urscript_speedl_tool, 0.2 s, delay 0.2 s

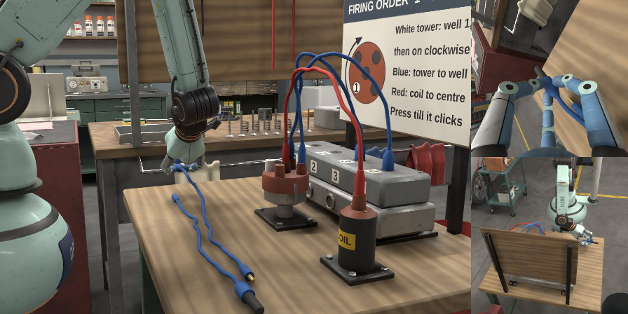R -140 253 1090, -24 67 71, 21 74 -64, 16, tips 0 -15 144, 15 5 145, -16 6 144. Base. Camera 326, 0 21 98, 100 1 0

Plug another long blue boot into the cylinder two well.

speedl(in_tool([0.020, -0.130, -0.067, 0.06, -0.27, -0.39]), a=5)
rq_move(254)
set_thumb([0.000, 0.005, -0.005])
set_index([-0.010, -0.005, -0.010])
set_middle([0.010, -0.005, -0.010])
set_base([0.000, 0.000, 0.00])
